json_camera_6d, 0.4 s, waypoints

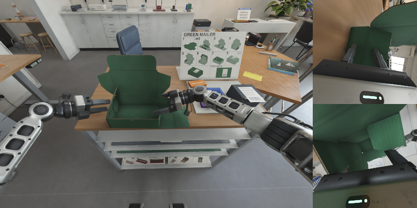R 1 3 555, -94 24 23, -4 60 -80, 110. L -235 8 518, 71 -9 70, 53 -58 -62, 49. Base. Head 0 47. Camera 1328, 0 -68 -73
{"right": {"position": [0.001, 0.003, 0.555], "rotation": [0.331, 0.761, 0.558, -0.043, 0.603, -0.797], "gripper": 0.110}, "left": {"position": [-0.235, 0.008, 0.518], "rotation": [-0.462, -0.810, 0.362, 0.531, -0.579, -0.618], "gripper": 0.049}, "base": [0.000, 0.000, 0.000], "head": [0.001, 0.819]}

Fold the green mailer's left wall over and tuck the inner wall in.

{"right": {"position": [0.001, 0.009, 0.559], "rotation": [0.337, 0.758, 0.559, -0.036, 0.604, -0.796], "gripper": 0.110}, "left": {"position": [-0.214, 0.002, 0.530], "rotation": [-0.373, -0.882, 0.289, 0.729, -0.471, -0.497], "gripper": 0.049}, "base": [0.000, 0.000, 0.000], "head": [0.000, 0.817]}
